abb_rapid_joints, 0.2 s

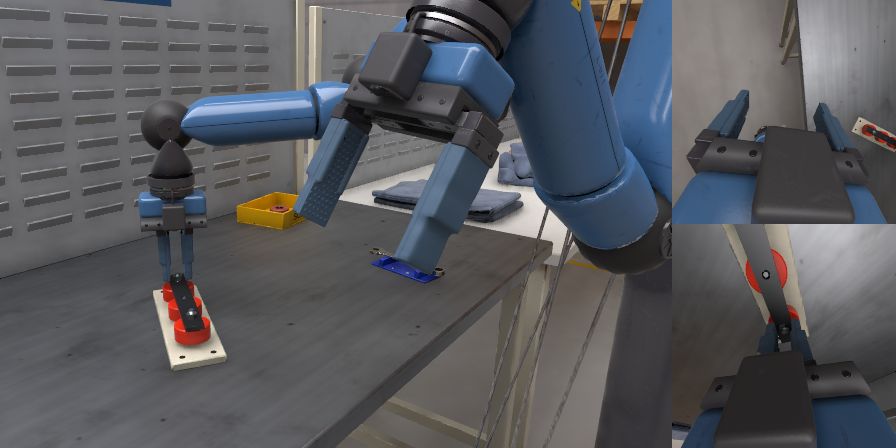R joints -12 42 45 0 -86 -88, 650 -94 62, 0 0 -100, 98 17 0, 21. L joints 28 8 137 0 -115 5, 444 407 284, 45 24 -86, 53 -85 4, 94. Torso joints 785. Base. Camera 503 766 391, -11 -95 -28, -99 11 2
T_ROB_R: MoveAbsJ [-12.0,41.8,44.5,0.2,-86.4,-88.1], vmax, fine, tool0;
T_ROB_R: g_MoveTo 21.2;
T_ROB_L: MoveAbsJ [27.7,8.2,137.4,-0.3,-115.2,4.8], vmax, fine, tool0;
T_ROB_L: g_MoveTo 94.0;
Set_torso [785.0];
Set_base [0.0,0.0,0.0];

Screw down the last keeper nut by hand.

T_ROB_R: MoveAbsJ [-12.1,41.7,44.6,0.1,-86.5,-115.9], vmax, fine, tool0;
T_ROB_R: g_MoveTo 20.7;
